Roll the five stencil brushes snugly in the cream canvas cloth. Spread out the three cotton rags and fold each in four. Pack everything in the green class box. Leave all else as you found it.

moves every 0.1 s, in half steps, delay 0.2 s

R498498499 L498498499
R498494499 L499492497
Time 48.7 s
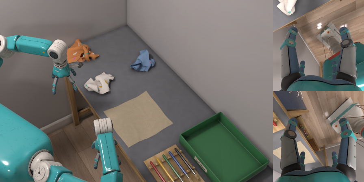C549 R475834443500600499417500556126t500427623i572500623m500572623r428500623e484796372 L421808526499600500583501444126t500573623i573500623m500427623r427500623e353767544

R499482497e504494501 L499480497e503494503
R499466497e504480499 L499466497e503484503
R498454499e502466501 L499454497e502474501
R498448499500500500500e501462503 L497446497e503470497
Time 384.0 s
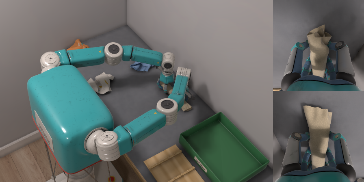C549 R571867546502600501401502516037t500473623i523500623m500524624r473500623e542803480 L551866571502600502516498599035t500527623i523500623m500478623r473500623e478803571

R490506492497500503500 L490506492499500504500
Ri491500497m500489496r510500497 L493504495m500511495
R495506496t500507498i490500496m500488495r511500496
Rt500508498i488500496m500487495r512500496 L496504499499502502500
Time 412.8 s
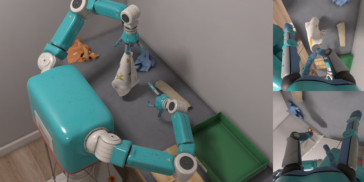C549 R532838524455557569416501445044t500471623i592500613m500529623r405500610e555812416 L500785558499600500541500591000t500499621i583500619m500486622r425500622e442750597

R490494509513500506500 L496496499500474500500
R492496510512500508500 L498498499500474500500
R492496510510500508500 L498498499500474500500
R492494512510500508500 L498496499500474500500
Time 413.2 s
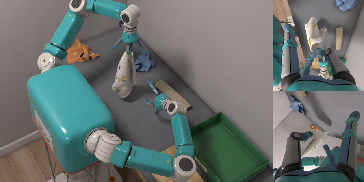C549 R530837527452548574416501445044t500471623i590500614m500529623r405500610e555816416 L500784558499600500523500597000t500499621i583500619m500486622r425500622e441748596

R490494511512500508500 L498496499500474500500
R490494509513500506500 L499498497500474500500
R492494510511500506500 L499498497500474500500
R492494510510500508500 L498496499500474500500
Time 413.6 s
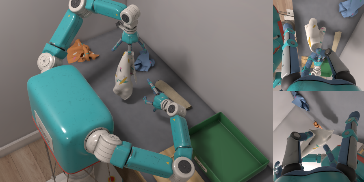C549 R528837529449539577416500445044t500471623i590500614m500529623r405500610e553822417 L500784558499600500503500600000t500499621i583500619m500486622r425500622e440747596

R490496511512500508500 L498496499500474500500
R490496509512500508500 L498498499500474500500
R490494509510500508500 L498498499500474500500
R492494512511500506500 L498496499500474500500
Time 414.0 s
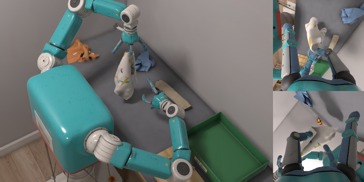C549 R527836532448530580416500445044t500471623i590500614m500529623r405500610e552827418 L500784558499600500483500599000t500499621i583500619m500486622r425500622e440746595

R492494512511500506500 L498496499500474500500
R492494510510500508500 L499496497500474500500
R491496507510500508500 L498498499500476500500
R494496506509500505500 L498498499502476501500
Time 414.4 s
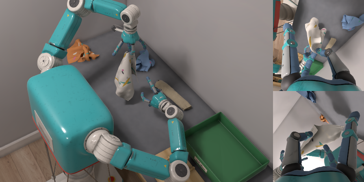C549 R525835535446521582417501445044t500471623i590500614m500529623r405500610e550833420 L500784558499600500464500593000t500499621i583500619m500486622r425500622e439745594

R494496504505500504500 L498498499502480501500e494490494
R495496502504500501500 L499496497500486500500
hold
R497498501502500501500
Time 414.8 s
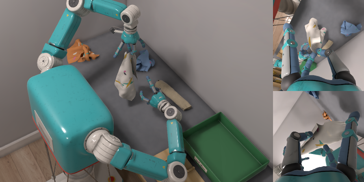C549 R524835536445514583417500445044t500471623i590500614m500529623r405500610e548838421 L500785558499600500449499586000t500499621i583500619m500486622r425500622e438743593

R500496500 L498498499
hold
hold
R498498499
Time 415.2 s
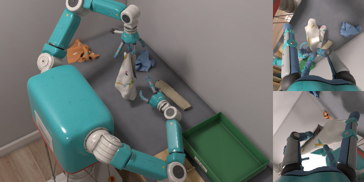C549 R523835537445512583417501445044t500471623i590500614m500529623r405500610e547839422 L500785558499600500446500584000t500499621i583500619m500486622r425500622e438743593

hold
hold
hold
hold
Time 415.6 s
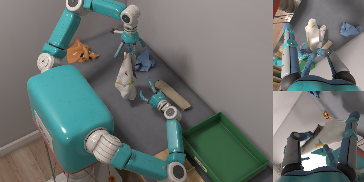C549 R524835537445512583417501445044t500471623i590500614m500529623r405500610e547839422 L500785558499600500447500585000t500499621i583500619m500486622r425500622e438743593

hold
hold
hold
hold
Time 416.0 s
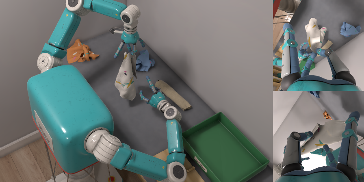C549 R523835537445512583417501445044t500471623i590500614m500529623r405500610e547839422 L500785558499600500447500585000t500499621i583500619m500486622r425500622e438743593

hold
hold
hold
hold
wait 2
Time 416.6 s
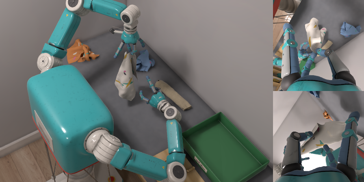C549 R523835537445512583417501445044t500471623i590500614m500529623r405500610e547839422 L500785558499600500447500585000t500499621i583500619m500486622r425500622e438743593

hold
hold
hold
hold
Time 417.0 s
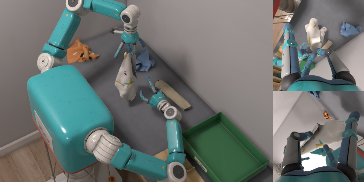C549 R523835537445512583417501445044t500471623i590500614m500529623r405500610e547839422 L500785558499600500447500585000t500499621i583500619m500486622r425500622e438743593

hold
hold
hold
hold
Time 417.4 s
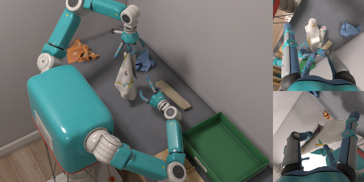C549 R523835537445512583417501445044t500471623i590500614m500529623r405500610e547839422 L500785558499600500447500585000t500499621i583500619m500486622r425500622e438743593

hold
R495498509t500504500i506500495m500496500r499500499
R493500521t500503500m500495499
R490500528t500508498i504500497m500487496r501500500
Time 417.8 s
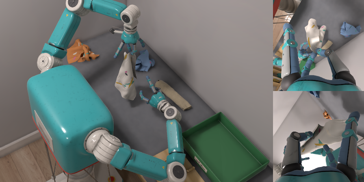C549 R523835537445512583417501445044t500471623i590500614m500529623r405500610e547839422 L500785558499600500447500585000t500499621i583500619m500486622r425500622e438743593

R490500530t500502500i503500497m500496499r498500498
R491502533t500507498i500500499m500491497r499500499
R489502532t500498501i502500498m500505502r497500497
R491500526m500505502r497500497
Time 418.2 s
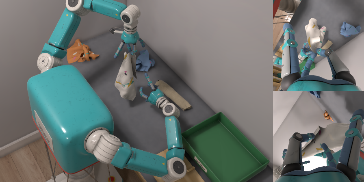C549 R522836543445512583417501445030t500477622i594500610m500520621r407500612e548839427 L500785558499600500447500585000t500499621i583500619m500486622r425500622e438743593

R493498519
R496498511
R497498503
hold
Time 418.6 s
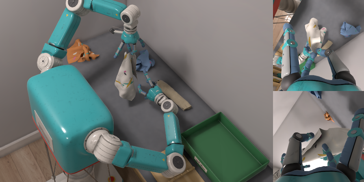C549 R521836549445512583417501445035t500476623i596500608m500524623r408500612e548839433 L500785558499600500447500585000t500499621i583500619m500486622r425500622e438743593

R499498497
R498498499m500499500
R492496506500492500500t500504499i498500502m500494498r497500497
R487496514500484500500t500499500i500500501m500499500r496500496
R485496520500478500500t500500501
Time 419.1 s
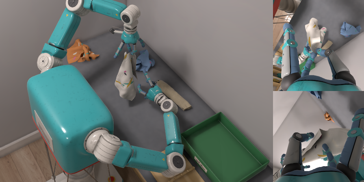C549 R520836549445512582417501444035t500476623i596500608m500524623r408500612e548839433 L500785558499600500447500585000t500499621i583500619m500486622r425500622e438743593

R482496521500478500500t500499501
R481494519500480500500i501500499
R481494519501484498500
R479496518501488498500
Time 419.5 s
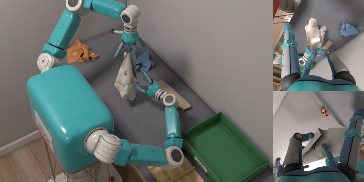C549 R516836553433512573427500432033t500476623i595500610m500523623r408500612e546840442 L500785558499600500447500585000t500499621i583500619m500486622r425500622e438743593

R479498518500492500500
R479498518
R477498517
R480496516
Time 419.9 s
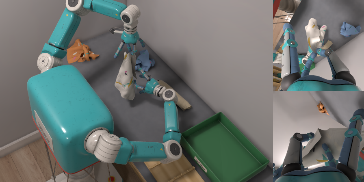C549 R512836557427512567432500426033t500476623i595500610m500523623r408500612e545839450 L500785558499600500447500585000t500499621i583500619m500486622r425500622e438743593

R483496513
R491498507
hold
hold
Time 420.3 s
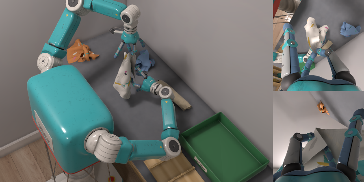C549 R509836561427512567432500426033t500476623i595500610m500523623r408500612e544839453 L500785558499600500447500585000t500499621i583500619m500486622r425500622e438743593

R498496499
hold
hold
hold
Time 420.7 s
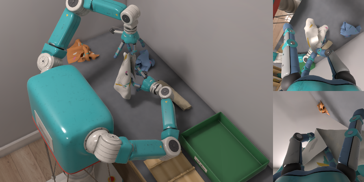C549 R509836561427512567432500426033t500476623i595500610m500523623r408500612e544839454 L500785558499600500447500585000t500499621i583500619m500486622r425500622e438743593

hold
hold
hold
hold
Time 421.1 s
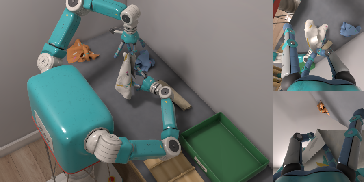C549 R509836561427512567432501426033t500476623i595500610m500523623r408500612e544839454 L500785558499600500447500585000t500499621i583500619m500486622r425500622e438743593

hold
hold
hold
hold
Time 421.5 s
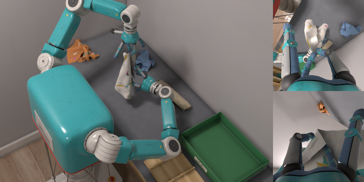C549 R509836561427512567432500426033t500476623i595500610m500523623r408500612e544839454 L500785558499600500447500585000t500499621i583500619m500486622r425500622e438743593

hold
hold
hold
hold
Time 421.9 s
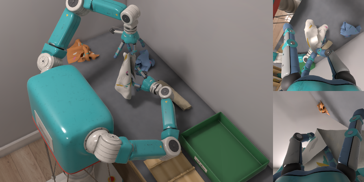C549 R509836561427512567432500426033t500476623i595500610m500523623r408500612e544839454 L500785558499600500447500585000t500499621i583500619m500486622r425500622e438743593

hold
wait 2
Rt500506500i501500499m500496500
hold
Rt500506499m500495500
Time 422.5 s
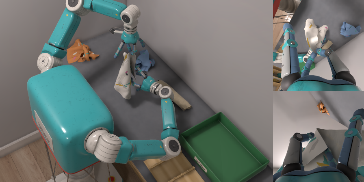C549 R509836561427512567432500426033t500476623i595500610m500523623r408500612e544839454 L500785558499600500447500585000t500499621i583500619m500486622r425500622e438743593

Rt500506500m500495500
Rt500505500m500495500
Rt500505500m500495500
Rt500505500m500495500
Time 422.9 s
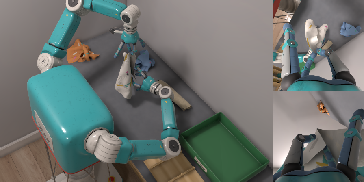C549 R509836561427512567432500426021t500483623i595500610m500518623r408500612e544839454 L500785558499600500447500585000t500499621i583500619m500486622r425500622e438743593

Rt500505500m500495500
Rt500505500m500495500
Rt500505500m500495500
Rt500505500m500495500
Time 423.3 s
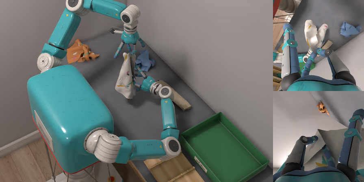C549 R509836561427512567432500426009t500490623i595500610m500513623r408500612e544839454 L500785558499600500447500585000t500499621i583500619m500486622r425500622e438743593

Rt500505500m500494500
Rt500506500m500494500
R499496497t500507499m500492501
Rm500490500
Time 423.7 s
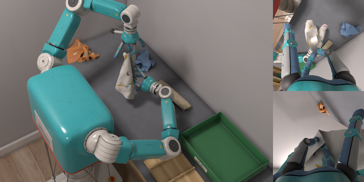C549 R509836561427512567432500426001t500494624i595500610m500508624r408500612e544839454 L500785558499600500447500585000t500499621i583500619m500486622r425500622e438743593

Rt500511494i501500499m500486493r497500497
Rt500518489i499500501m500474485r499500499
R496496499t500524484i496500503m500466477r502500501
Ri494500505m500465477r504500503
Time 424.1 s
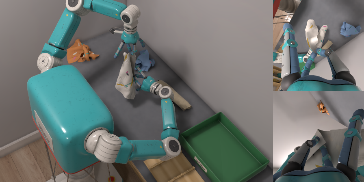C549 R509836561427512567432500426000t500495626i595500610m500508628r408500612e544839454 L500785558499600500447500585000t500499621i583500619m500486622r425500622e438743593

R499496497i494500504r504500503
Ri495500504r502500502
Ri494500504
R496496499i494500504
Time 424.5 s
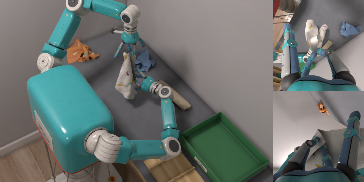C549 R508835560427512567432500426000t500496626i589500614m500508628r414500617e544839454 L500785558499600500447500585000t500499621i583500619m500486622r425500622e438743593

Ri497500502r501500500
R499496497i497500501r501500501
Rr503500502
Ri498500501r504500502
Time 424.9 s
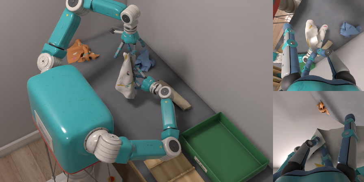C549 R508835560427512567432500426000t500495626i583500618m500508628r415500617e544839453 L500785558499600500447500585000t500499621i583500619m500486622r425500622e438743593

R498496499i495500502r501500501
Rr501500500
Ri496500502r501500500
Ri497500501r501500500
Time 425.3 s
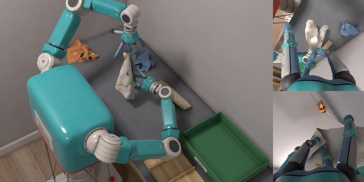C549 R508835560427512567432500426000t500495626i580500620m500508628r418500619e544839453 L500785558499600500447500585000t500499621i583500619m500486622r425500622e438743593

Rr503500501
Rr504500502
R499496496498500499500r504500502
R502496488495500496500r504500502 L497498497
R506496477492500493500 L496500492
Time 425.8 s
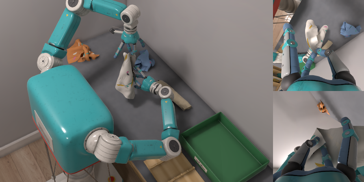C549 R508835560427512567432501426000t500495626i575500622m500508628r421500620e544838453 L500785558499600500447500585000t500499621i583500619m500486622r425500622e438743593

R507494467487502489500 L495502490501502498500
R511492457484502486500 L495502490500504500500
R514490452482502483500 L493502491500504500500
R516490448481504483500 L493504489500504500500
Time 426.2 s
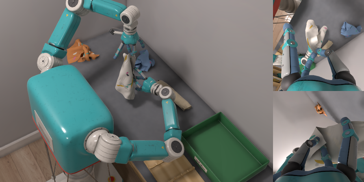C549 R510835556428520567432499427000t500495626i575500622m500508628r424500622e548834449 L499785557499600500447500585000t500499621i583500619m500486622r425500622e438743593

R515488446479504480500 L494506487500504500500
R515486446479504480500 L493506485500506500500
R514484448479502482500 L493508485500506500500
R511484451479502482500 L491508482500506500500
